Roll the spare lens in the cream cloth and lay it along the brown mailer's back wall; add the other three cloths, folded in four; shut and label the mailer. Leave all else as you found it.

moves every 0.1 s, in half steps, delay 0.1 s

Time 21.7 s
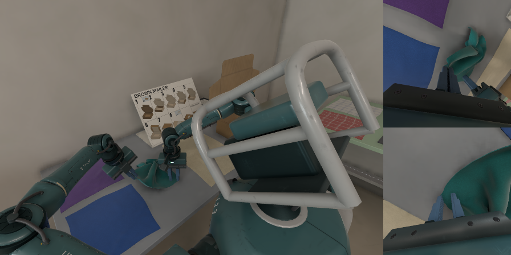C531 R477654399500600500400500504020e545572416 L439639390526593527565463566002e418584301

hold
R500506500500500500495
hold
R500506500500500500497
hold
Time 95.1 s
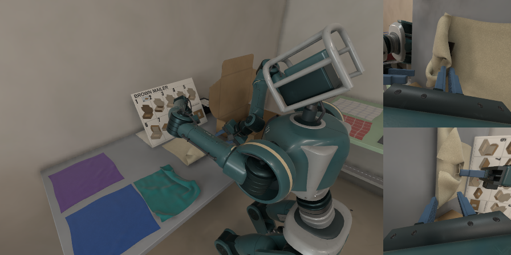C531 R530634442445567550439427531048e588560477 L505642452538581456447558561008e487587402

R474514479502524524500
R476512480502522522500
R480512482504518518500
R487510487503514514500
R491506491501508510500
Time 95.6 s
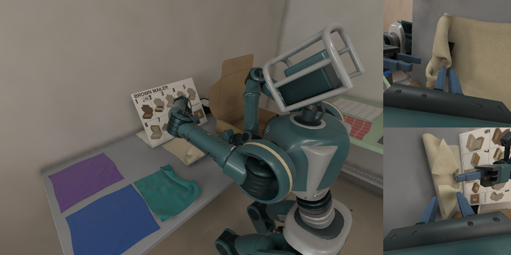C531 R524638437444555563462416539045e572566464 L505642452538581456447558561008e487587402

R496502496500504504500
hold
R500500500
hold
R500502500
R496506504
R495512509
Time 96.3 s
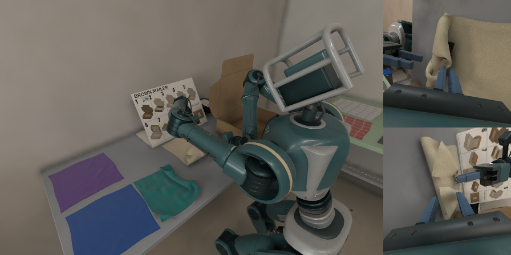C531 R523638436445553564465415540045e569568462 L505642452538581456447558561008e487587402

R493514511
R493516511
R493516511
R495514511
R497508506
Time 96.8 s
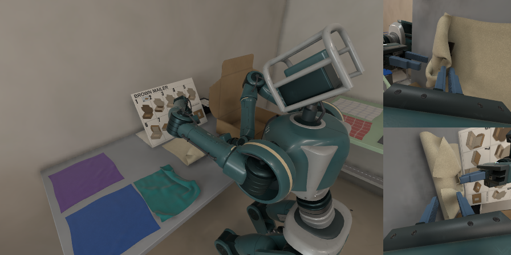C531 R521642439445553564465415540045e569570463 L505642452538581456447558561008e487587402

hold
hold
R496504504
R493508509
R493508509
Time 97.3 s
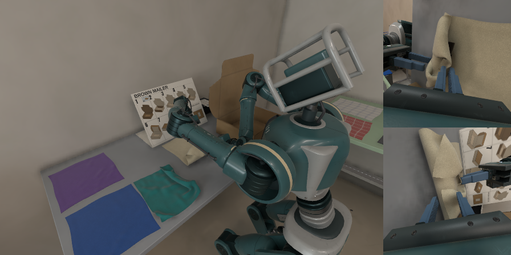C531 R520644440445553564465415540045e569570463 L505642452538581456447558561008e487587402

R493508509
R491508511
R493508509500500500494
hold
R502500498500500500492
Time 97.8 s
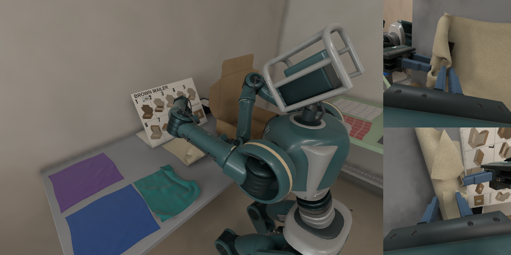C531 R518646443445553565466415540039e569572464 L505642452538581456447558561008e487587402

R504500496
R502502496498500498493
R502500498
R502500498500500500494
R502500498500500500500
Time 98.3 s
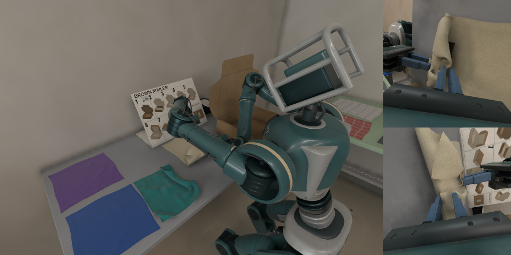C531 R519645442445553564466415540022e569572464 L505642452538581456447558561008e487587402

R502500498
R502498498500500500494
R502498498500500500500
hold
hold
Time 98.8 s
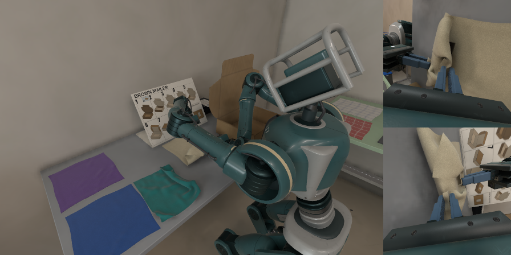C531 R519645441445553564466415540014e569571464 L505642452538581456447558561008e487587402

R500500500500500500495
hold
hold
hold
R500500500500500500495
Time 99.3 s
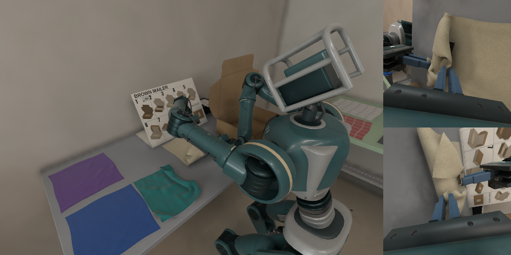C531 R519645441445553564466415540010e569571464 L505642452538581456447558561008e487587402

R500500500500500500495
hold
hold
R500500500
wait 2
L500500500500500500508
hold
L498498500
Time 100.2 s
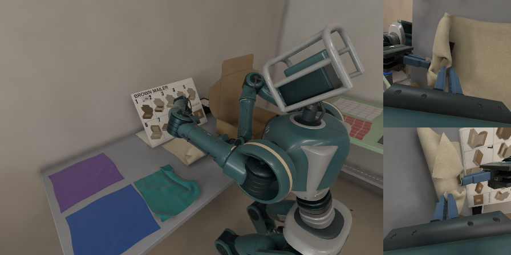C531 R519645441445553564466415540006e569571464 L505642452538581456447558561009e487587402

hold
L500498502500500500510
L500498502
L496496504500500500508
L495492507
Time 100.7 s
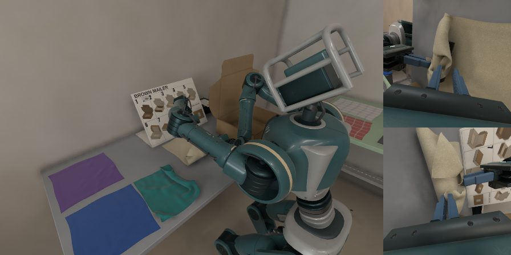C531 R519645441445553564466415540006e569571464 L505642452538581456447558561026e487587402

L496488504502502500500
L496486502504502504500
L494482503509500507500
L494474505513500511500
L490468501515500513503
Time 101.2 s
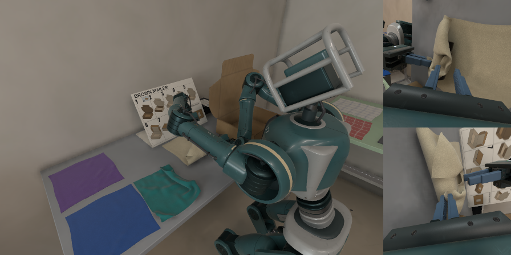C531 R519645441445553564466415540006e569571464 L503638453536584458445555563032e487584402

L485466495518500514500e486454465
L480466484520500516503
L477470468520500518500
L472474459520500518500
L469476455520498516500
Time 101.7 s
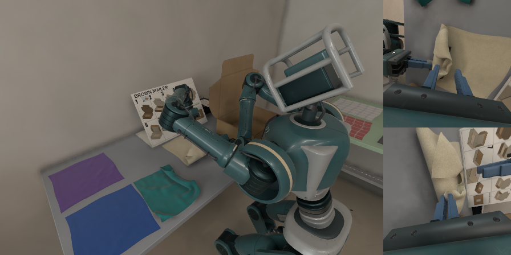C531 R519645441445553564466415540006e569571464 L499629450522594474439534571037e482573390

L469478455520500516505
L469476453520500516500
L471476453520500516500
L471480451520500516500
L471486447520500516500
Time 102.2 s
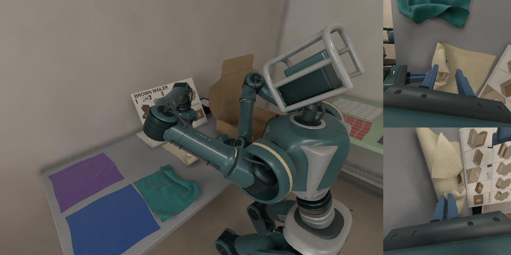C531 R519645441445553564466415540006e569571464 L491623437506600493435509575042e475566367

L472496441518500514500e491502410
L473502434516500515503
L473504432516500515500
L475506436515500513500
L478508444513500511500
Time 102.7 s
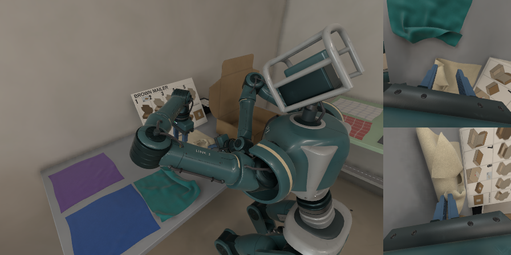C531 R519645441445553564466415540006e569571464 L483621420491599511435486575045e472569341

L483506453509500509500
L487502467507500505500
L492502481504500504500
L497502492500500502500
hold
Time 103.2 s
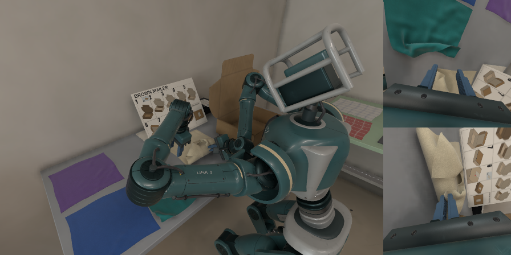C531 R519645441445553564466415540006e569571464 L479623409483596520437474573045e473578324

hold
R502494502498500498500
R506488503496500496500
R509482505491500493500
R511476507489500493500
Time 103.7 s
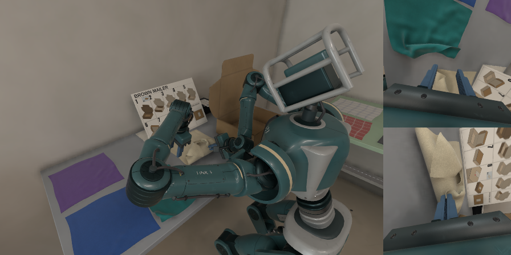C531 R520644441445555564464416541003e570570465 L479623408483597520437474573045e473577324

R511474511487502493500
R511478513485506495500
R510482517486508497500
R510484517486510499500
R510486519484510502500
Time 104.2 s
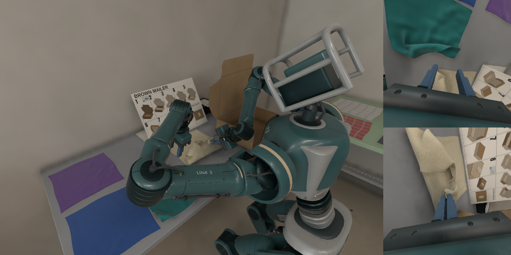C531 R523637445451565558462424553003e579567473 L479623408483597520437474573045e473577324

R508486519484510502500
R508486517484510500500
R508486517484510500500
R508488519486510501500
R506488519486512501500e528496517
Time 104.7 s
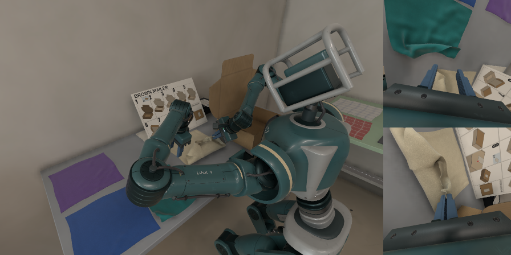C531 R525633450456573552467433567003e587567481 L479623408483597520437474573045e473577324

R504494518486512501500
R502500518488514503500
R502504518488514503500
R500504518488514503500
R500504518490514505500
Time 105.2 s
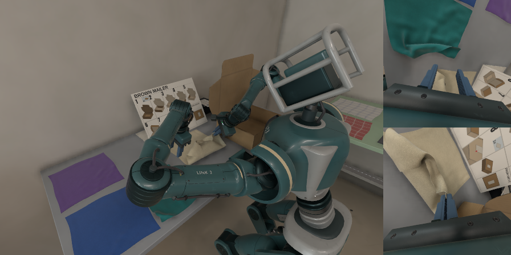C531 R526632455460579547478442578003e593568486 L479623408483597520437474573045e473577324

R500504518490514505500
R500504518488514503500
R500506516488514503500
R500506516488514505500
R500504516488514505500
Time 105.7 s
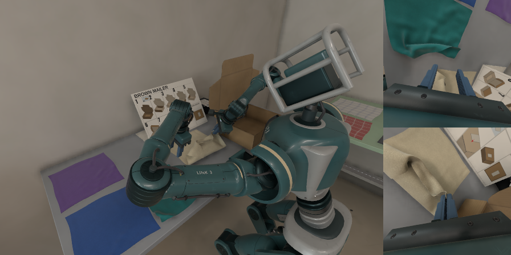C531 R526633460463582544491450586003e597571489 L479623409483597520437474573045e473577324

R500504518490514503500
R500508518490514503500
R496516519490516503500
R496520519490516503500
R494524519490514503500
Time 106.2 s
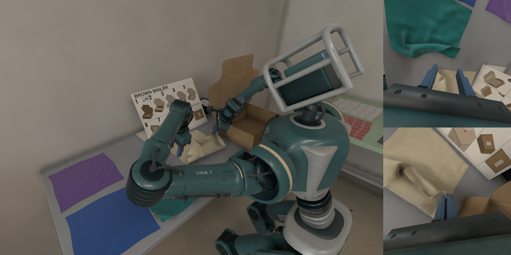C531 R525636465466585540505459591003e599574492 L479623409483597520437474573045e473577324

R494526519490514505500
R495522515490514503500
R495518513492512503500
R495514511494508503500
R497512508496506500500
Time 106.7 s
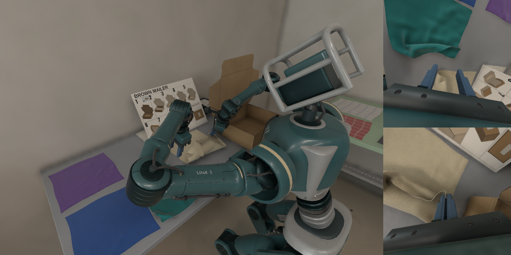C531 R524642469469588536518468593003e600580494 L479623408483597520437474573045e473577325

hold
hold
hold
hold
hold
